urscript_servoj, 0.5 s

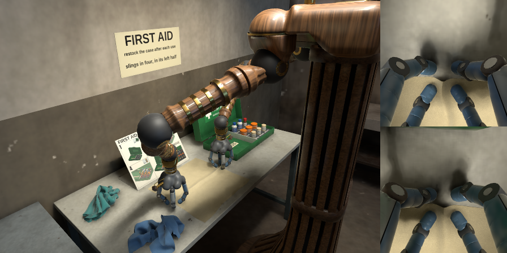R joints 29 73 -134 108 55 -57 -34, 460 -79 818, 0 0 -100, -65 76 0, 39, tips 0 -29 179, 29 0 179, 0 30 178, -30 0 178. L joints 64 75 -135 106 57 -55 -80, 490 348 818, 0 0 -100, 76 65 0, 39, tips 0 30 179, 28 0 179, 0 -29 179, -30 0 179. Torso joints 529. Base. Camera -231 1122 1678, 56 -73 -40, -81 -59 -5
servoj([0.5044, 1.2664, -2.3381, 1.8786, 0.9517, -0.9962, -0.5987]) # right
rq_move(204) # right
set_thumb([0.000, -0.029, 0.179]) # right
set_index([0.029, 0.000, 0.179]) # right
set_middle([0.000, 0.030, 0.178]) # right
set_ring([-0.030, 0.000, 0.178]) # right
servoj([1.1183, 1.3008, -2.3519, 1.8552, 0.9905, -0.9544, -1.3917]) # left
rq_move(203) # left
set_thumb([0.000, 0.030, 0.179]) # left
set_index([0.028, 0.000, 0.179]) # left
set_middle([0.000, -0.029, 0.179]) # left
set_ring([-0.030, 0.000, 0.179]) # left
set_torso([0.529])
set_base([0.000, 0.000, 0.0000])

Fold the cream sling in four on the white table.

servoj([0.4931, 1.2594, -2.3333, 1.8677, 0.9553, -0.9995, -0.5982]) # right
rq_move(222) # right
set_thumb([0.000, -0.021, 0.179]) # right
set_index([0.020, 0.000, 0.179]) # right
set_middle([0.000, 0.023, 0.178]) # right
set_ring([-0.024, 0.000, 0.178]) # right
servoj([1.1131, 1.2957, -2.3508, 1.8580, 0.9819, -0.9604, -1.3798]) # left
rq_move(224) # left
set_thumb([0.000, 0.022, 0.179]) # left
set_index([0.018, 0.000, 0.178]) # left
set_middle([0.000, -0.020, 0.179]) # left
set_ring([-0.023, 0.000, 0.179]) # left
set_base([0.000, 0.000, -0.0002])
